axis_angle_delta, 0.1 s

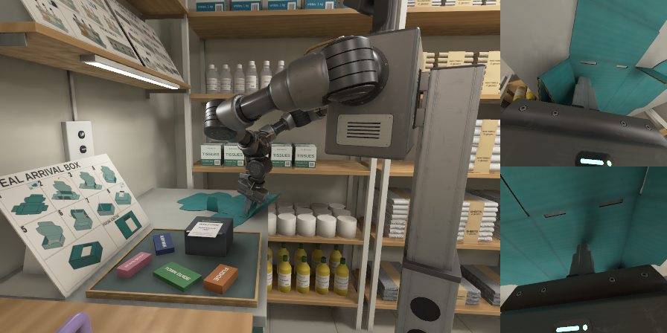R 572 -129 24, -3 30 -95, -99 -15 -2, 0. L 508 -27 21, 36 -9 -93, 93 14 35, 0. Base. Camera -81 819 396, 55 -81 -18, -83 -56 1

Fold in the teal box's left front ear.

right position: -1.0 -2.1 4.3; rotation: -0.82 -0.52 -0.22 6.9; gripper: 0.0
left position: 3.4 1.2 0.4; rotation: -0.14 0.98 -0.10 5.0; gripper: 0.0
base: 0.0 0.0 0.0
